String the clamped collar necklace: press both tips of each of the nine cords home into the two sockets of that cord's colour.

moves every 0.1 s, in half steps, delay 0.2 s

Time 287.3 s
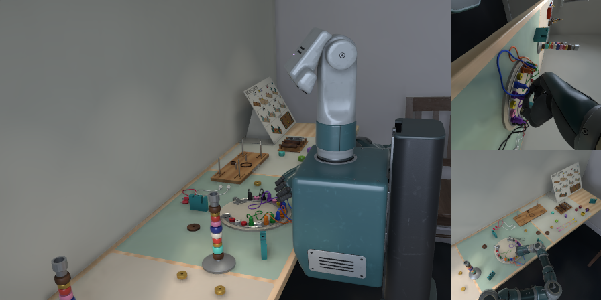C518 R535664603433567533456500410000t518540606i519550608m507545563r490544555l478542551e624612549

R501484489
R500486491t504525480
Rt503522484i505479482m500500499
Rt502518487i504482485m500501498r500500499l500501499
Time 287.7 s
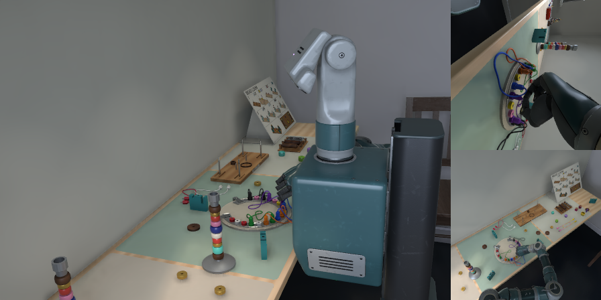C518 R536662602434567533455500411000t518540607i519550608m507545563r490544555l478542551e626611548

Rt501514491i503486489
Rt502517489i504484487
Rt502519486i504481484m500500501l501499500
Rt503520486r500500501
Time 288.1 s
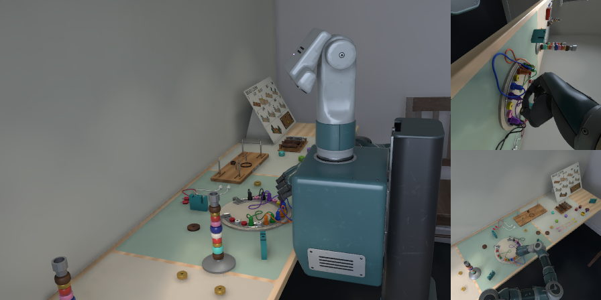C518 R536662602434567533455500411000t518539607i519550609m507546561r490544555l477543550e626611547

R499498497t502514490i503488489m500499504r500498502l501499501
Rt500501497i500503496m500498507r500498506l501498504
Rt499491499i498513499m499498511r500498508l501498508
Rt499489501i498514500r500499506l501498505
R501492498i498512502r500500502
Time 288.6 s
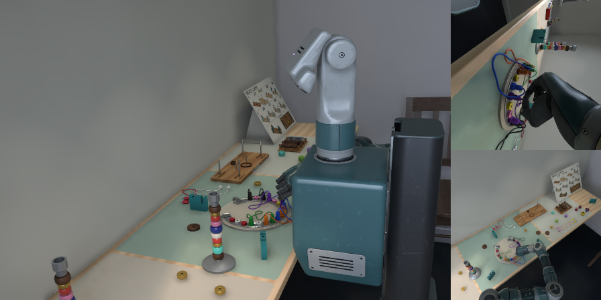C518 R536662602433567533455500411000t518539606i519551608m507544565r490542557l478541551e626611547

R499482497499498497500t500496501i499504501m500500502r500500502l500500502
R494474494498496495500r500500502
R484470491498490492500i500499500
R475468483493484487500r500500502l501500501
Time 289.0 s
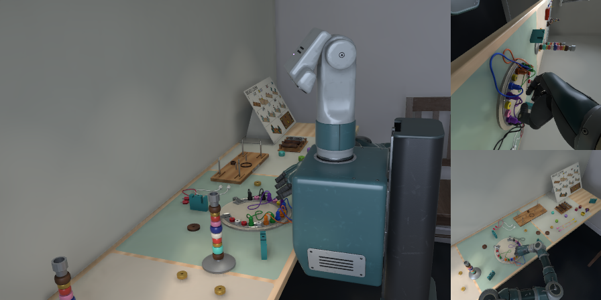C518 R536660602434567533456500410010t517529607i517566608m506543574r490541563l479539557e626610547

R463468479490476481500r500499501
R453474473490470474500
R444482468491464467500
R440486464493460464500
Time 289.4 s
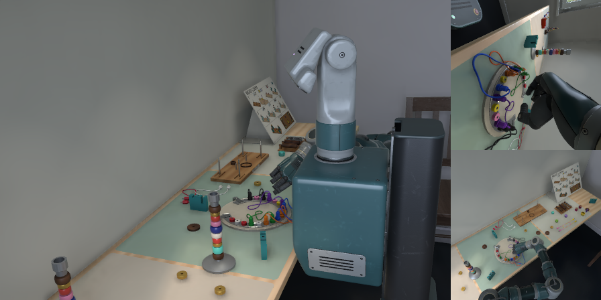C518 R532654599437574523466500406010t517529607i517565608m506543574r490541566l479539559e622605554

R437488462495458460500
R438490460498456460500
R439490461501458462500
R446490465503462467500
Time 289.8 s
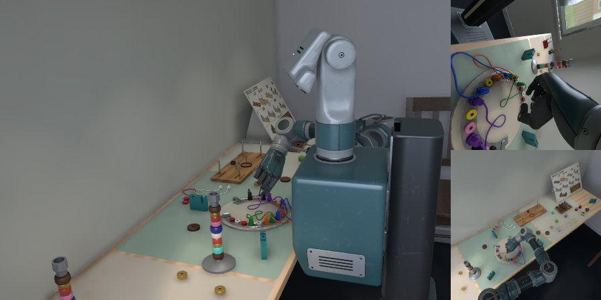C518 R521651591454589503493500400010t517529607i517565608m506543574r490540566l479539559e606597568

R456492468502468471500
R466494474504476477500
R476494482504482484500
R488496489503490490500
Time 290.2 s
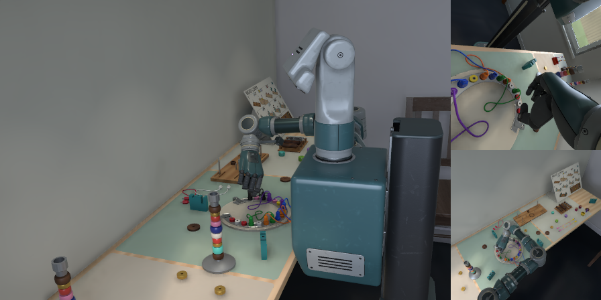C518 R511650584478597495521500402010t517529607i517565608m506543574r490540566l479539559e585592578

R497498494
hold
hold
R499498497
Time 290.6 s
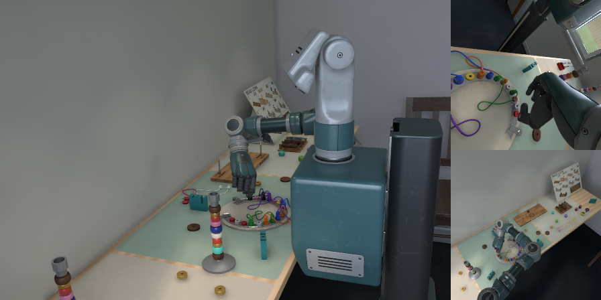C518 R508649582487599496529500404010t517529607i517565608m506543574r490540566l479539559e578591580

hold
B499498501
B498494504
B497489507
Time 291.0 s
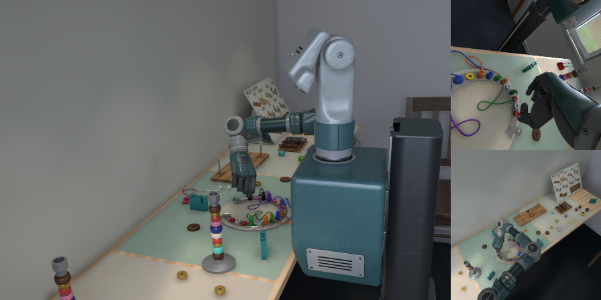C518 R508649582487599496529500404010t517529607i517565608m506543574r490540566l479539559e578591580

B496485509
B495480511
B494476514
B493472516
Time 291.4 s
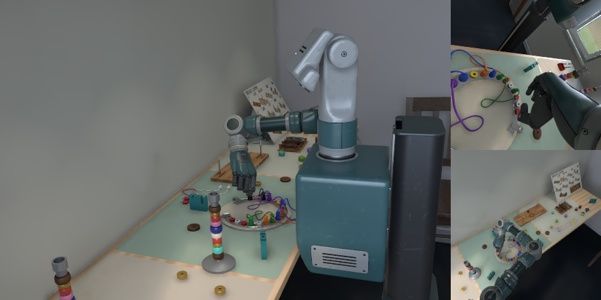C518 R508649585487599495531500405010t517529607i517565608m506543574r490540566l479539559e578591583

B492469518
B491466521
B491462523
B490459525
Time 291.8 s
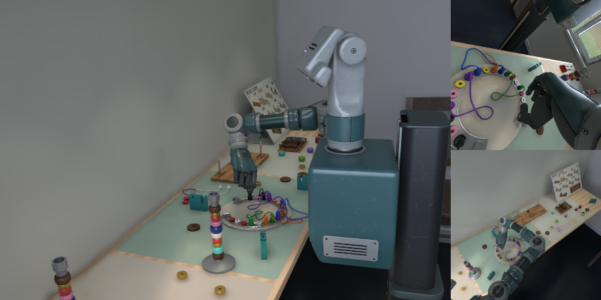C518 R509649592487599495535500406010t517529607i517565608m506543574r490540566l479539559e579591593

B489456526
B489454527
B488451528
B488449530
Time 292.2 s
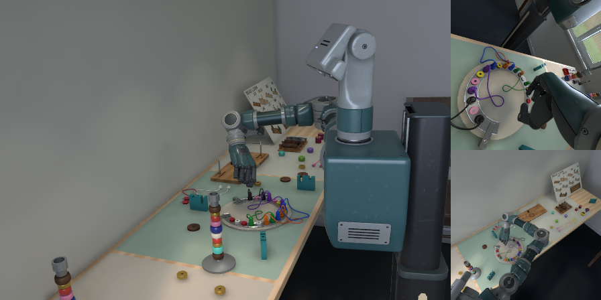C518 R509649603487599494542500409010t517529607i517565608m506543574r490540566l479539559e579591608

B487448531
B487447532
B487447532
B487446532
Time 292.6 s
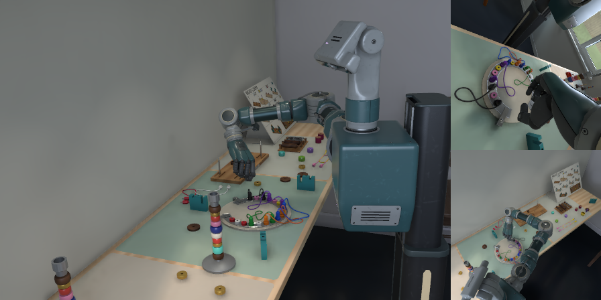C518 R508649616488599493550500413010t517529607i517565608m506543574r490540566l479539559e577591627

B487446532
B487446532
B488447531
B488449530
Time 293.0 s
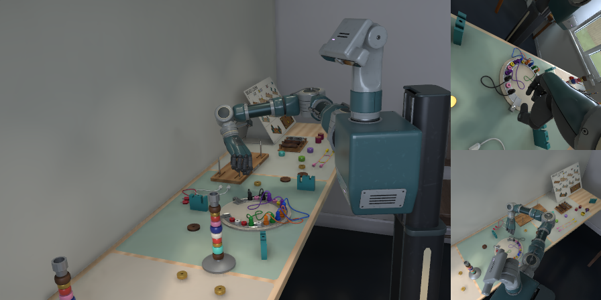C518 R505649630489599492558500418010t517529607i517565608m506543574r490540566l479539559e573591647

B488450530
B488452529
B489454528
B489457526
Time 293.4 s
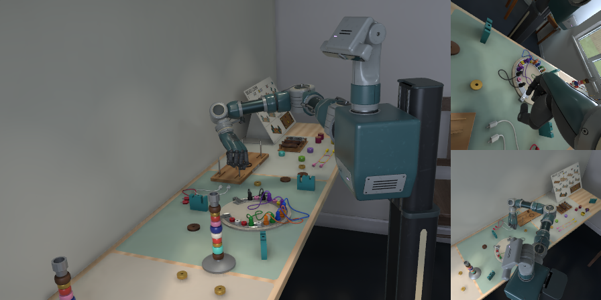C518 R502649642489599491565500424010t517529607i517565608m506543574r490540566l479539559e568591666

B490459524
B490462522
B491465520
B492469518
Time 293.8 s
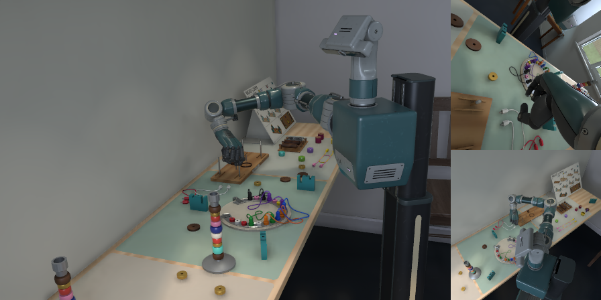C518 R498649653490599490570500429010t517529607i517565608m506543574r490540566l479539559e562591682

B493473516
B494478514
B495482512
B497486509
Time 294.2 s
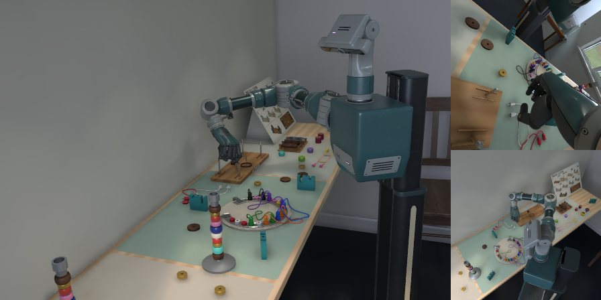C518 R495649660491599489574500432010t517529607i517565608m506543574r490540566l479539559e557591693

B498490506
B499494503
hold
hold
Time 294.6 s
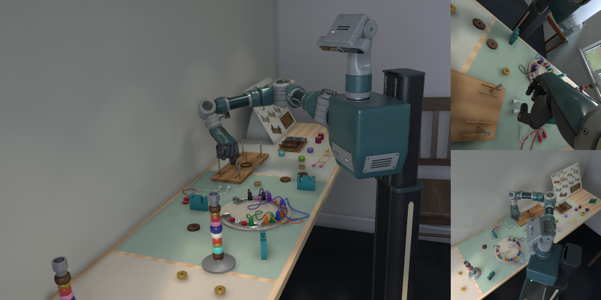C518 R494649663491599489575500434010t517529607i517565608m506543574r490540566l479539559e554591698

hold
R510502490504496498500
R518508480508490493500
R523514467515482490500
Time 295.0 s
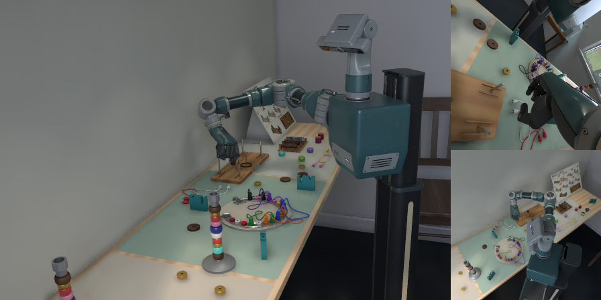C518 R494649663491599489575500434010t517529607i517565608m506543574r490540566l479539559e554591699

R522518457519474488500
R512522450525468484500
R499526449530464483500
R483534456532464484500
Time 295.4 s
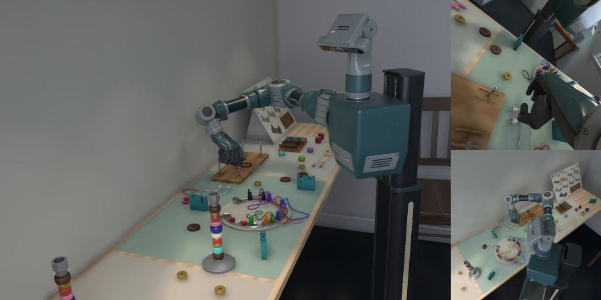C518 R498653657499600500584500446010t517529607i517565608m506543574r490540566l479539559e550591697

R471538465528468486500
R464538478523474492500
R464534487519478495500e438504447
R474528492513486498500e459504463
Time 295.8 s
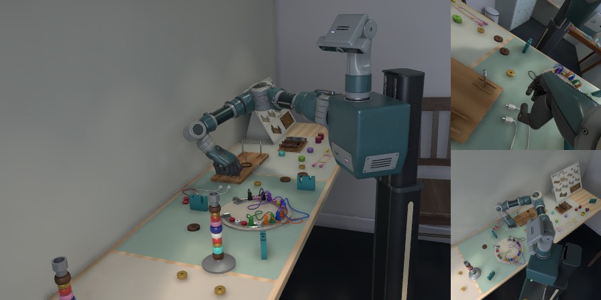C518 R494660649507597522595500468010t517529607i517565608m506543574r490540566l479539559e532590686

R484522496507492499500e475504475
R494514499
R498506499500498500500
hold
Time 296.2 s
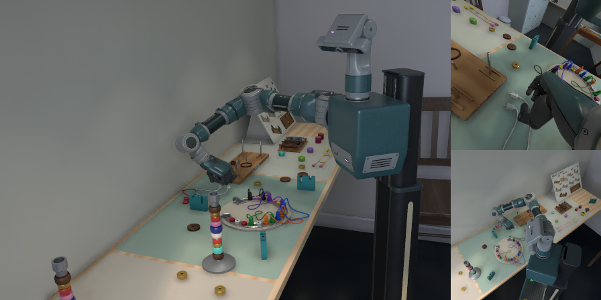C518 R489665649507595530597500477010t517529607i517565608m506543574r490540566l479539559e522591678

R504498498
hold
hold
R509500500500502500500
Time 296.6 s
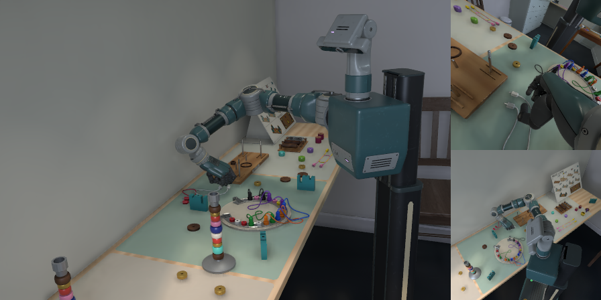C518 R489666649507595530598500478010t517529607i517565608m506543574r490540566l479539559e522592677

R515502502
R521508503500502500500
R524512502500504500500
R521518503
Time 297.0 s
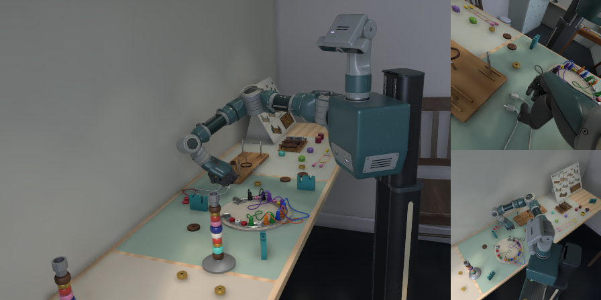C518 R490666649507595530597500477010t517529607i517565608m506543574r490540566l479539559e523592678

R515522502
R507526499
R504526498
R503522499
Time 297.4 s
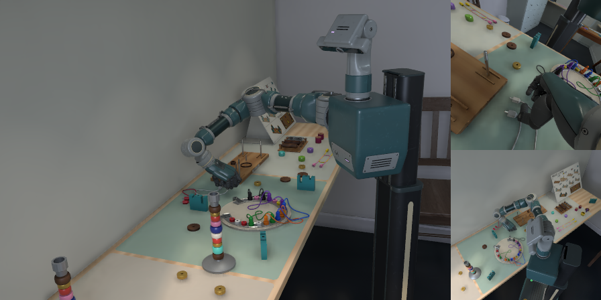C518 R494671650508595530597500475010t517529607i517565608m506543574r490540566l479539559e525593680

R501514498
R501506498
hold
hold
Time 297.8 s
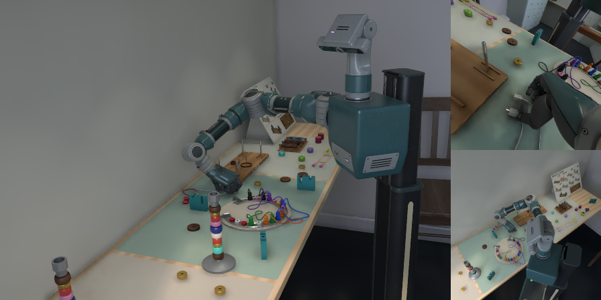C518 R494674650508595530597500475010t518529606i518565608m506543574r490540566l479539559e524595679

R501502498t500505500i501495500
R498502499
hold
R501502498502500501500i500495500
hold
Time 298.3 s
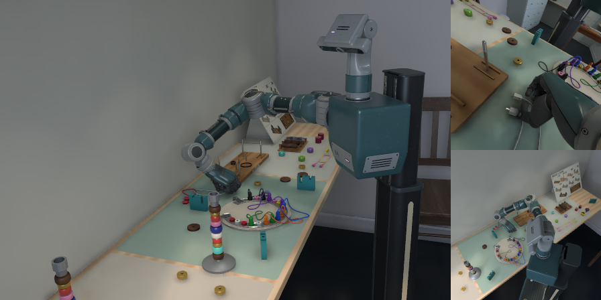C518 R493674650508595530597500475004t518533606i518561608m506543574r490540566l479539559e524595679

Rt499502500i500496500
R503500499t499503500i500496500
Ri501496500
Rt500503500i501496500
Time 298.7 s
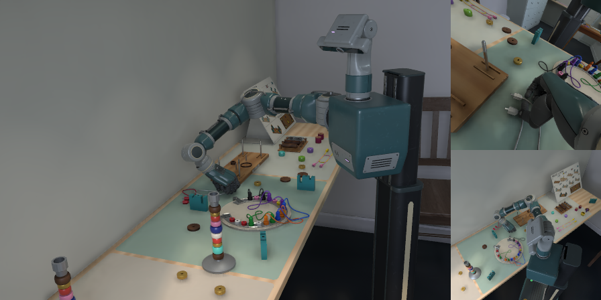C518 R493675650507595530597500475000t518535606i519556607m506543574r490540566l479539559e524595679

Rt500503500i500496500
Ri500496500
Rt500503500i500496499
Rt500504500i501496499
R503488499i501496499
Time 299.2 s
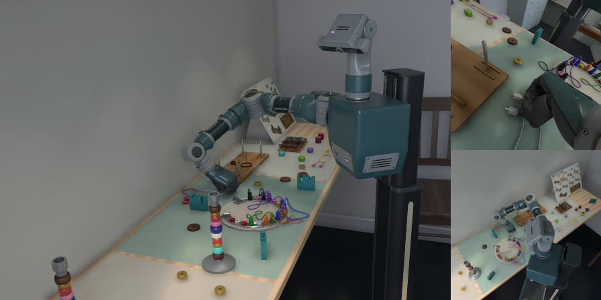C518 R493674650507595530597501475000t518538606i519552608m506543574r490540566l479539559e524595679

R504474498t500504498i501496498
R504452498497504501500t502514491i503487490m500500498r500501498l500500498e509478512
R504432498492506502500t502516489i503485488m500500497r500500497
R502410497488510505500t502513492i503487491m500500497r500500497l501500497
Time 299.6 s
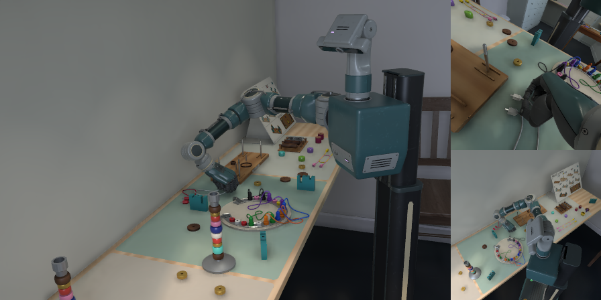C518 R493672650507595530597500475000t518538607i520551609m506543574r490540566l479539559e524594680

R500396496485516506500m500500497r500500497
R499386493481522505500m500500497r500500497l501501498
R500382491477524508500t502515490i503485489m500500497r500500497l500500498e542472528
R500380491475526511500t502518488i504483487m500500497r500500497l500500498
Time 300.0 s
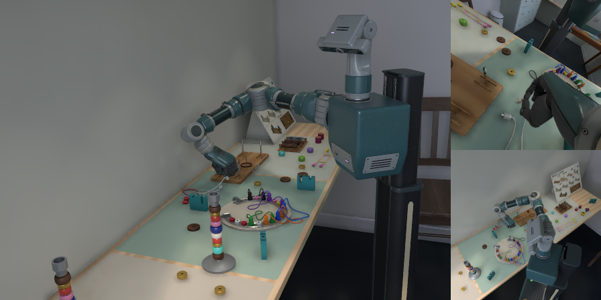C518 R493655649507597522595501468000t518539606i519551608m506543571r490540562l479539556e530589685

R502380492474528513500t503520486i505481484m500500497l500500498
R502382492473528515500t503522484i505479482m500500497r500501497l500501498
R500382491475528516500t504524482i506478480m500500497l500501498
R500382491477530517500t504525481i506477479m500501498
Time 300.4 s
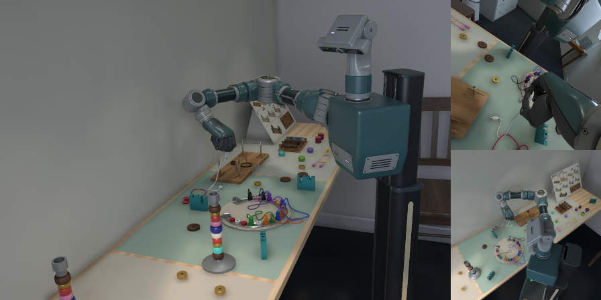C518 R493631646502600504587501451000t518539606i519551608m506543567r490540559l479540553e539584691

R500384491478528518500m500501498r500501499l500501499e529488514
R500396491480526519500e524488511
R502410492484522516500t504523483i506478481m500501499r499501499l500501499e523488508
R501432494487516511500t503520486i505481484m500501499r499501499
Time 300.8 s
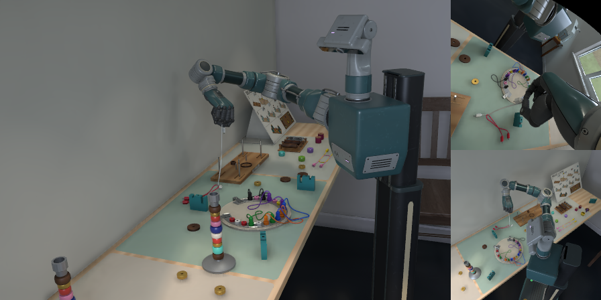C518 R492607644489599488575501434000t518540606i519551608m506544564r490541557l479541551e545582694

R503450495491512508500t502517489i504483487
R500472496t503520487i505481485r500501499
R502488497498502503500t502516490i504484488m500500499r500501499
Rt502513492i503487491
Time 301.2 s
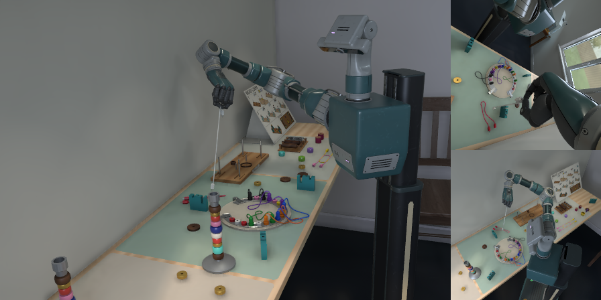C518 R491592643478596480566500425000t518540606i519551608m506545562r490542556l478542551e548580695

hold
Rm500500501
hold
hold
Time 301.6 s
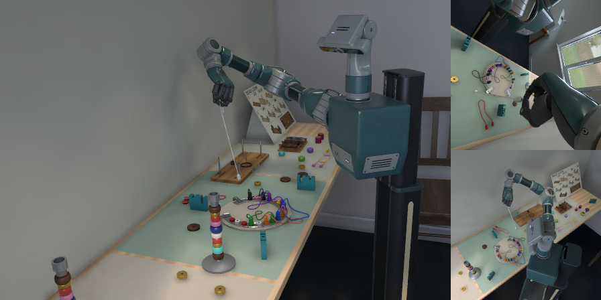C518 R491590643476595480565500424000t518539607i519551608m506545561r490543555l478542550e548580695

hold
hold
R504498500
hold
